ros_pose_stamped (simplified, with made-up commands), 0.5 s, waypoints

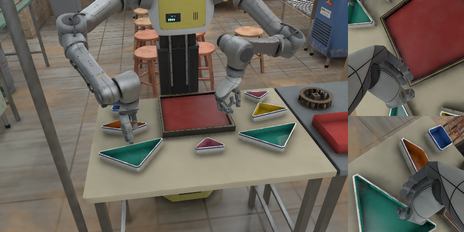R 649 -283 60, 36 7 -93, -91 -17 -37, 22, tips 15 31 134, 26 69 135, 7 69 136, -11 43 72. L 582 120 106, -4 47 -88, -8 88 47, 17, tips 16 -34 133, 27 -68 136, 6 -67 135, -11 -45 67. Base. Camera 1535 -212 746, -82 9 -56, 13 99 -4
right_pose: {position: {x: 0.6486, y: -0.2828, z: 0.0601}, orientation: {x: -0.754, y: 0.630, z: -0.121, w: 0.145}}
right_gripper: {position: 0.0219}
right_thumb: {thumb_x: 0.0154, thumb_y: 0.0309, thumb_z: 0.1338}
right_index: {index_x: 0.0255, index_y: 0.0687, index_z: 0.1355}
right_middle: {middle_x: 0.0065, middle_y: 0.0693, middle_z: 0.1355}
right_ring: {ring_x: -0.0107, ring_y: 0.0433, ring_z: 0.0716}
left_pose: {position: {x: 0.5821, y: 0.1201, z: 0.1061}, orientation: {x: 0.043, y: -0.969, z: -0.244, w: 0.012}}
left_gripper: {position: 0.0174}
left_thumb: {thumb_x: 0.0159, thumb_y: -0.0341, thumb_z: 0.1331}
left_index: {index_x: 0.0272, index_y: -0.0681, index_z: 0.1363}
left_middle: {middle_x: 0.0064, middle_y: -0.0673, middle_z: 0.1350}
left_ring: {ring_x: -0.0107, ring_y: -0.0447, ring_z: 0.0674}
base: {forward: 0.0000, left: 0.0000, turn_left: 0.000}

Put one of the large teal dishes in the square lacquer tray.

right_pose: {position: {x: 0.6496, y: -0.2824, z: 0.0320}, orientation: {x: -0.754, y: 0.629, z: -0.121, w: 0.145}}
right_gripper: {position: 0.0051}
right_thumb: {thumb_x: 0.0165, thumb_y: 0.0384, thumb_z: 0.1346}
right_index: {index_x: 0.0256, index_y: 0.0586, index_z: 0.1356}
right_middle: {middle_x: 0.0065, middle_y: 0.0591, middle_z: 0.1356}
right_ring: {ring_x: -0.0107, ring_y: 0.0433, ring_z: 0.0718}
left_pose: {position: {x: 0.6963, y: 0.1841, z: 0.0967}, orientation: {x: 0.331, y: -0.912, z: -0.227, w: 0.081}}
left_gripper: {position: 0.0335}
left_thumb: {thumb_x: 0.0141, thumb_y: -0.0255, thumb_z: 0.1336}
left_index: {index_x: 0.0259, index_y: -0.0754, index_z: 0.1360}
left_middle: {middle_x: 0.0064, middle_y: -0.0744, middle_z: 0.1356}
left_ring: {ring_x: -0.0107, ring_y: -0.0432, ring_z: 0.0714}
